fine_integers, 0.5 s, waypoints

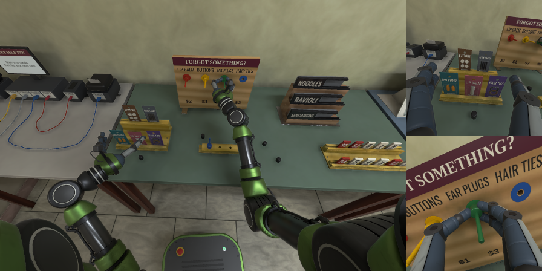R 778 -131 212, 99 -15 -2, -15 -95 -26, 9, tips 0 -13 143, 12 13 146, -12 14 146. L 483 282 183, 98 -8 -17, -9 -100 0, 126, tips 0 75 145, 12 -74 147, -12 -74 147. Base. Head -3 54. Camera 101 -3 703, 59 -3 -81, -5 -100 0
77788,-13096,21156,-21458,4524,-21460,916,0,-1252,14288,1152,1313,14597,-1151,1436,14570,48328,28163,18342,23587,-1030,19907,12610,0,7518,14543,1151,-7409,14653,-1152,-7409,14653,0,0,0,-478,9388

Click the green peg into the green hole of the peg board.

77557,-13157,21020,-21464,4507,-21444,1037,0,-1421,14331,1152,1479,14625,-1152,1589,14595,48599,28143,18198,23617,-1032,19875,12610,0,7519,14542,1152,-7410,14652,-1151,-7410,14652,62,-1,2,-483,9387
